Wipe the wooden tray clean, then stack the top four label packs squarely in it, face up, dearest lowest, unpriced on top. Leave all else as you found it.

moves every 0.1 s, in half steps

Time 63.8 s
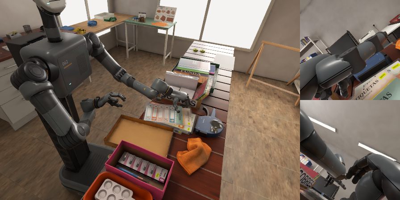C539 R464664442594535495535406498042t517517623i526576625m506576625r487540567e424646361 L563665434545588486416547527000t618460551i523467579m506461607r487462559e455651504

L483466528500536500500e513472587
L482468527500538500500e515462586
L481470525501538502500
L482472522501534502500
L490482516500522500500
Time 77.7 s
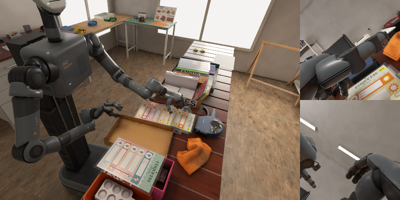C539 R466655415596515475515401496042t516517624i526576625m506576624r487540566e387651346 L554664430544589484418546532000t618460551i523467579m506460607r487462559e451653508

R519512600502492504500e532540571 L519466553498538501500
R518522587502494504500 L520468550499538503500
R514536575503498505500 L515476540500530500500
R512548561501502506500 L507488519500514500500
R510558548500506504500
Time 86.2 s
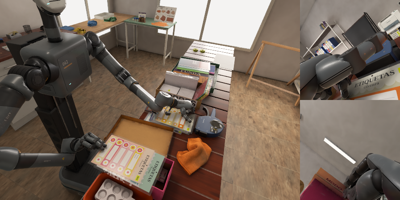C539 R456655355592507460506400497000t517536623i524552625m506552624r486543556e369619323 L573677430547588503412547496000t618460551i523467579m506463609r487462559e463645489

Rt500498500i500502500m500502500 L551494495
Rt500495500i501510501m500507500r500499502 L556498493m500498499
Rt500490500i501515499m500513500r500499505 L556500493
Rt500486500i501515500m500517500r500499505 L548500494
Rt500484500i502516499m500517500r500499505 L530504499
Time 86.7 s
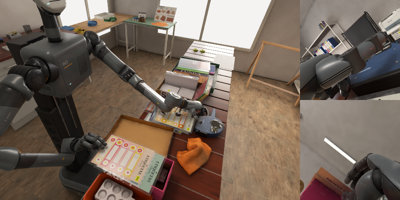C539 R456655355591507460507400497021t517527623i525565625m506564624r487542560e369619323 L587677428547588503412547496000t618460551i523467579m506461607r487462559e471634478

Rt500490500m500512501r500499505 L513508498
Rt500496500r500499505 L503506501
hold
hold
hold
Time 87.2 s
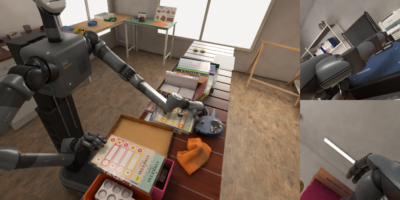C539 R456655355592507460507400497042t517518623i526576625m506576625r487541566e369619323 L588678428547588502412547496000t618460551i523467579m506461607r487462559e471632476

L496504500
L492506502
L486504502
L482504504
L480504505i500501499
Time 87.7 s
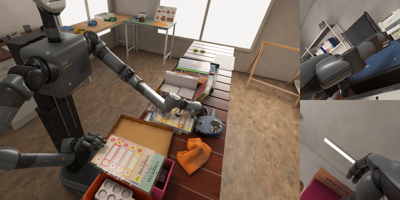C539 R456655355592507460506400497042t517518623i526576625m506576625r487541566e369619323 L585679429547588502412547496000t618460551i523467579m506461607r487462559e470635479

L480504505
L479502503
L480500505
L480498505i500499501
L480500505
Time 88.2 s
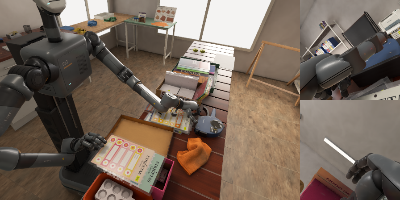C539 R456655355592507460506400497042t517518623i526576625m506576625r487541566e369619323 L580679430547588502412547496000t618460551i523467579m506461607r487462559e467640484

L479500503
L478500504
L476500505
L476498505m500500499
L476498505
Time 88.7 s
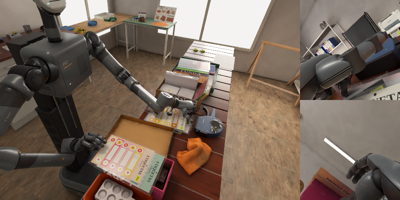C539 R456655355592507460507400497042t517518623i526576625m506576625r487541566e369619323 L574679431547588502412547496000t618460551i523467579m506460607r487462559e463645488

L476498505
L476500505e489510519
R496500502 L476500505
R478500510 L476498505m500500501
R459500522e491496500 L476500505
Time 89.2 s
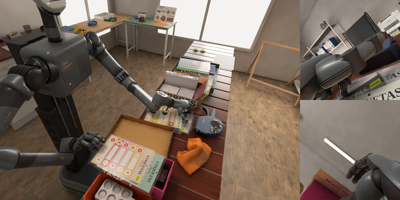C539 R453655356592507460507400497042t517518623i526576625m506576625r487541566e369619323 L567678432547588502412547496000t618460551i523467579m506460607r487462559e459648493

R458500533500498500500 L476498505
R472500547e485518510 L474498506
R497500568499496503500e485538520 L476498505m500501499
R519500586500492504500 L478500504
R530500594502492504500 L478500504
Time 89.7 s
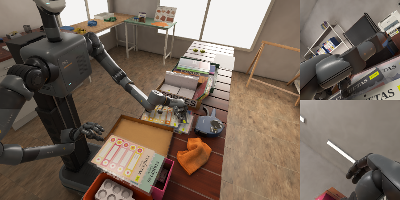C539 R451655374593509464509400497042t517518623i526576625m506576625r487541566e367626327 L561678433547588502412547496000t618460551i523467579m506461607r487462559e455651496

R532500598502492504500 L478500504
R533500600502490504500 L486498502
R531500601500490504500 L496496502m500499500
R533500600501490506500 L506482499
R533500600503490505500 L511466499
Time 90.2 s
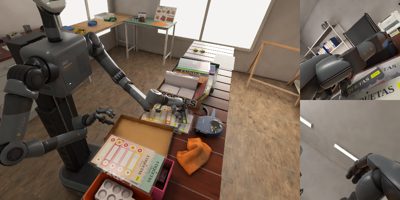C539 R459655400595513470513401496042t517518623i526576625m506576625r487541566e373643338 L559675434547588503412547496000t618460551i523467579m506460607r487462559e453652497

R533500600502490504500 L509464500500506500500
R531500601500490504500e543550557 L504470503500514500500
R531504601501490506500 L502472508500524500500
R533508600503490505500 L499472512501530502500
R529520593502492504500 L497472517501534502500
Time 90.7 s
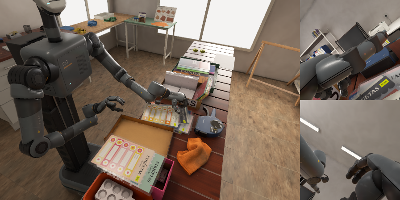C539 R467656427596517478516401496042t517518623i526576625m506576625r487541566e383657355 L560667435546589494412547512000t618460551i523467579m506460607r487462559e455651504

R523530580500494504500 L494472516500534500500e506482564
R519544566501498506500 L494472516500534500500
R515554555503502505500 L494478514500534500500
R516564548502504504500 L495480513500534500500
R519564540500506504500 L495480513501534502500
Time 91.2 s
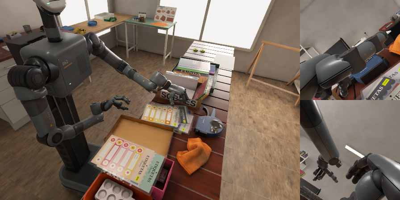C539 R472670443595519477519402495042t517518623i526576625m506576625r487541566e389663373 L559660439543588480421547539000t618460551i523467579m506460607r487462559e457645520

R530552521500504500500e531504541 L495478513501536502500
R537534502498500496500e538498519 L495480513498532501500
R525516497 L498486510498520501500
R509504496500500500500
hold
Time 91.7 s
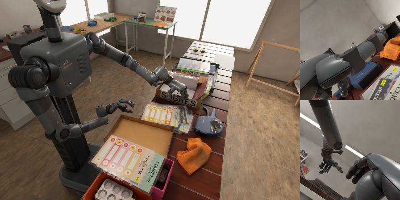C539 R478676444595517475517402496042t517518623i526576625m506576625r487541566e395663380 L558657441538588472430547553000t618460551i523467579m506460607r487462559e460635531

hold
hold
hold
L503502501
hold
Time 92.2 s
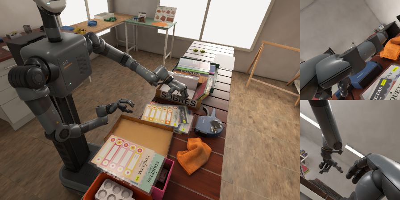C539 R478676444595518476517402496042t517518623i526576625m506576625r487541566e395663380 L558657441538588472430547553000t618460551i523467579m506460607r487462559e460635531

hold
hold
L501516466500496500500
L503534432500492500500
L503542414500492500500
L502544417502492499500
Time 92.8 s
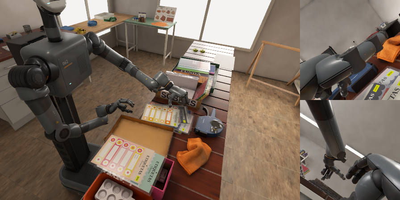C539 R478676445595518475517402496042t517518623i526576625m506576625r487541566e395664380 L559663430538588473427547550000t618460551i523467579m506460607r487462559e461641519

L500542431502492499500
L501542451499494498500
L500544473
L501544488
L500536496
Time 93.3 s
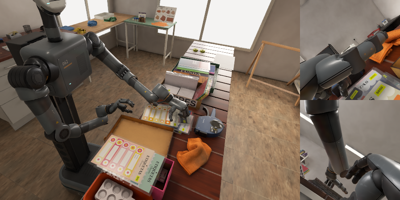C539 R478676444595518475517402496042t517518623i526576625m506576625r487541566e395664380 L559675418540588475426547548000t618460551i523467579m506460607r487462559e459648505

L499526498
L500520500
L501516502
Lm500500501
Lm500501503
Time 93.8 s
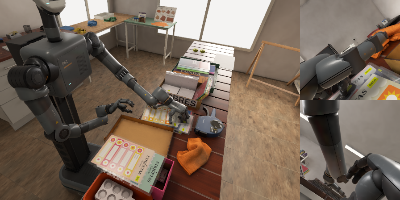C539 R478676444595518476517402496042t517518623i526576625m506576625r487541566e395663380 L559679418540588475426548548000t618460551i523467579m506460606r487462559e458649503

Lm500502502
Lm500503502
hold
L496510502m500502502
L496508502m500500503
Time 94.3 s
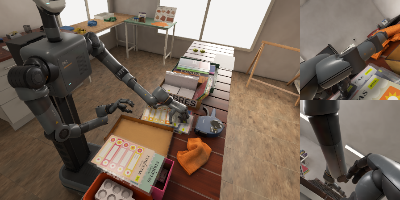C539 R478676444595518476517402496042t517518623i526576625m506576625r487541566e395663380 L559678418540588475426547548000t618460551i523467579m506461607r487462559e458649503

L495506503m500499503
L494504501m500498503
L483504502m500497502
L472506502m500498500e487508515
R500500500 L465506501m500499498
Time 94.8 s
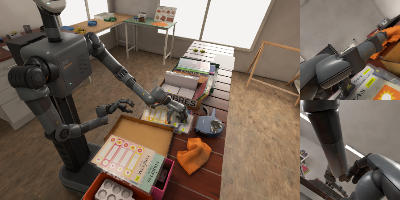C539 R478676444595518476517402496042t517518623i526576625m506576625r487541566e395664380 L556678418540588475426547548000t618460551i523467579m506458609r487462559e456650505

L461504501m500501496
L459504502m500503495
L463498502m500504497
L485476501m500502501
L508454503
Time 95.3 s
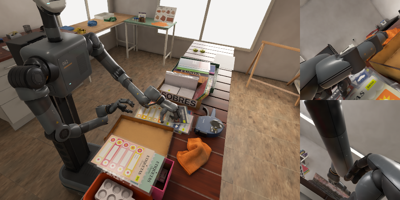C539 R478676444595518476517402496042t517518623i526576625m506576625r487541566e395664380 L547677419540588475426547547000t618460551i523467579m506462605r487462559e451653509

L520444513m500499502
L523446529501502502500m500499501
L526450554501506502500
L529454575500508500500
R496500506500504500500 L531454587500510500500
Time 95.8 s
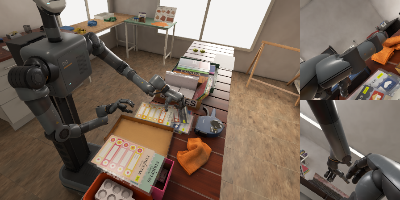C539 R478676444595518476517402496042t517518623i526576625m506576625r487541566e395664380 L554663429539588474427547550000t618460551i523467579m506460607r487462559e458644520

R495500509500508500500 L532456584500510500500
R496500506 L519470553
L506490517
hold
hold
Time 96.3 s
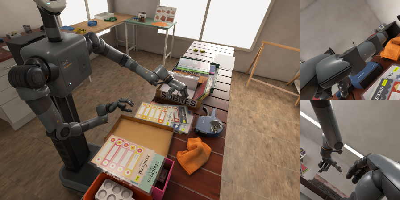C539 R477676446594518472517402495042t517518623i526576625m506576625r487541566e395664382 L558656441538588472430547553000t618460551i523467579m506460607r487462559e460636530

hold
hold
L499500503
hold
hold
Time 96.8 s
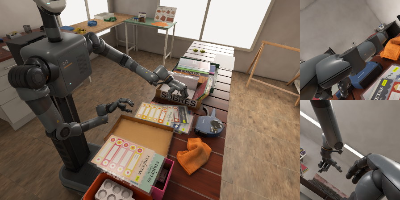C539 R477676445594518472517402495042t517518623i526576625m506576625r487541566e395664382 L558657441538588472430547553000t618460551i523467579m506460607r487462559e460636530

R515500495t500503500i500498500m500497500
R531500491t500505500i500495500m500494500
R538500491t500505500
R536502492t500504500i500496500m500494500 L500502500
R531500491t500504500i500496500m500494500
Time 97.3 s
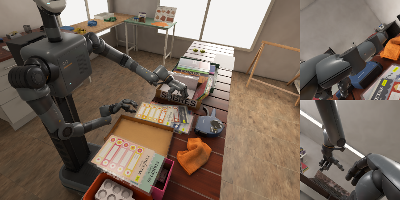C539 R485677444594518472517402495031t517523623i526571625m506570625r487541566e398663383 L558657441538588472430547553000t618460551i523467579m506460607r487462559e460636530

R529500491i500496500m500494500
R525500492t500504500i500496500m500494499
R523500493t500504500i500495500m500494499
Rt500504500i500496500m500494500
R504498498t500504500i500495500
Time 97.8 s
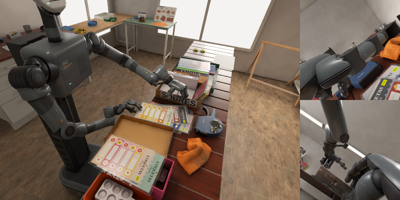C539 R491677442594518472517402495018t517528624i525565625m506561624r487541566e402662383 L558657441538588472430547553000t618460551i523467579m506460607r487462559e460636530

Rt500504500i500495500m500496500
Rt500504500i500495500m500495500
Rt500504500i500495500m500495500
Rt500505500i500495500m500495500
R498488501t500505500i500495500m500496500
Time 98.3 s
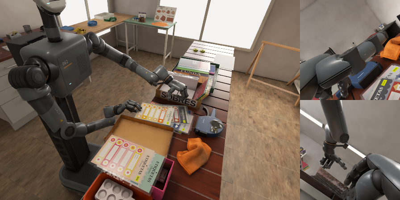C539 R491676442594518472517402495006t517534624i524558625m506554625r487541566e402662383 L558657441538588472430547553000t618460551i523467579m506460607r487462559e460636530

R495476503499500498500t500505500i500495500
R492466502t500505500i500495500
R490462503500500496500t501511496i500495498m500494497r500500499
R488452503499500494500t503522490i499490495m500488493r500500497
R487444506498500492500t504531484i499486492m500483489
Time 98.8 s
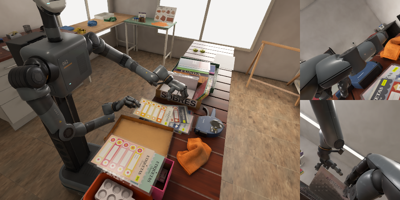C539 R489667442595515472514401495000t517539623i524553624m506551625r487541565e401662380 L558657441538588472430547553000t618460551i523467579m506460607r487462559e460636530

R487438504496500491500t504529485m500485490r500500497
R483434502496500491500i499484493m500484491r500500497
R478436491498500492500t504528486
R474444475498502492500r500500497
R468452451
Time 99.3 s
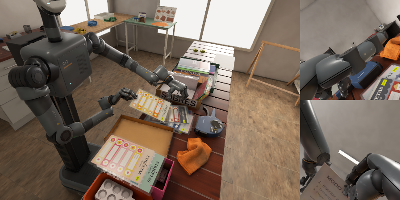C539 R484650441596508471508400498000t517540622i524553624m506550624r487541561e400661373 L558657441538588472430547553000t618460551i523467579m506460607r487462559e460636530

R462460432498502496500i499483492r500501497
R459464420498502496500
R457464416500502496500
R457466416500502496500r500501498
R460468417500504496500
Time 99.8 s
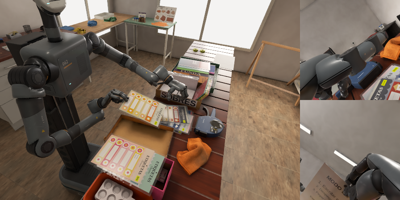C539 R473640420595506470506400498000t517540622i524553624m506550624r487542558e390655353 L558657441538588472430547553000t618460551i523467579m506460607r487462559e460636530

R464472415
R464476411498504496500
R467478409499504498500
R473482407500504500500e463428433
R477486407500506500500e467424441
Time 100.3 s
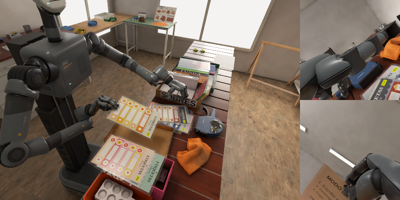C539 R464634396595505468505400499000t517540622i524553624m506550624r486542556e378639333 L558657441538588472430547553000t618460551i523467579m506460607r487462559e460636530

R481492405500506500500e466418448
R482494402502506499500
R481494400502506499500
R481494400500506500500
R481494400500506500500
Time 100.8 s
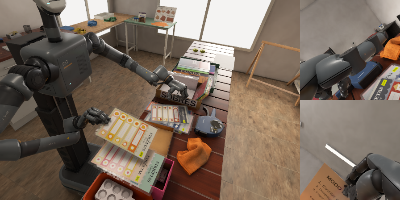C539 R459632369593506465506400498000t517540622i524553624m506550624r486542556e369614321 L558657441538588472430547553000t618460551i523467579m506460607r487462559e460636530

R483494400501506502500
R483494400501506502500
R481494400500506500500
R483494406502506499500
R489498441502506499500
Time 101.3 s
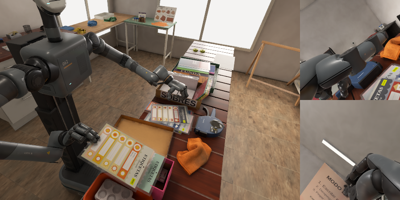C539 R454630344592508462507400497000t517540622i524553624m506550624r486542556e365589318 L558657441538588472430547553000t618460551i523467579m506460607r487462559e460636530

R495500476
Rt503527487m500484490
hold
L502502499500498500500
L513510485500486500500
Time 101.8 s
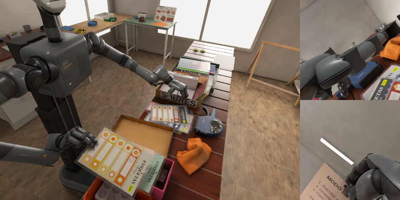C539 R454630341592507460507400497000t517540622i524553624m506550624r486542556e365588319 L558657441538588472429547553000t618460551i523467579m506460607r487462559e460637530

L525522470500472500500e500542431
R502500499 L532526460500464500500
L534528459499462498500
L532528460499462498500
L530530461499462498500
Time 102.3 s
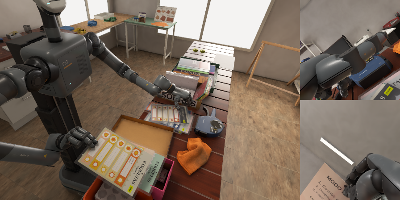C539 R454630341591507460507400497000t517540622i524553624m506550624r486542556e365588319 L566664432544589485416546529000t618460551i523467579m506460607r487462559e460647507

L529530464499462498500
L525534468501464497500
L516536479501478497500
L508538489
L504538498
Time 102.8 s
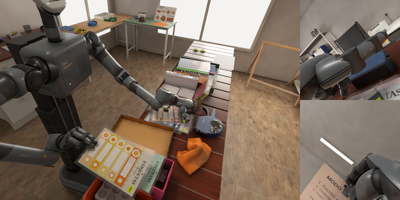C539 R454630340591507460507400497000t517540622i524553624m506550624r486542556e365588319 L571674426547588496412547509000t618460551i523467579m506460607r487462559e460647490

L502534499500500500500
L500526500
L499518498
hold
Lm500500502
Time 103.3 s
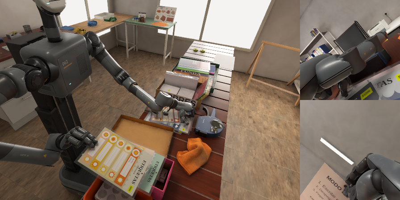C539 R454630341592507460506400497000t517540622i524553624m506550624r486542556e365588319 L572679426547588496412547509000t618460551i523467579m506460606r487462559e460647488

Lm500500503
Lm500501503
hold
Lm500500503
L498506501m500499503
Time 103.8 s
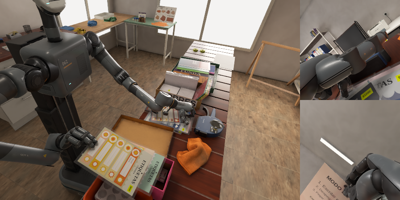C539 R454630341592507460506400497000t517540622i524553624m506550624r486542556e365588319 L571679426547588496412547509000t618460551i523467579m506461607r487462559e460647488

L494504501e500502509
L484504499m500498502
L474506497m500499500
L465506497m500500498
L462504496m500502495
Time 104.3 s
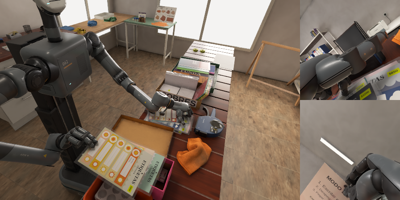C539 R454630341591507460506400497000t517540622i524553624m506550624r486542556e365588319 L566679425547588496412547509000t618460551i523467579m506459608r487462559e458650491

L462504496m500504494
L464502495m500504495
L467500496m500501501
L465500497m500499503
L464500495m500498505
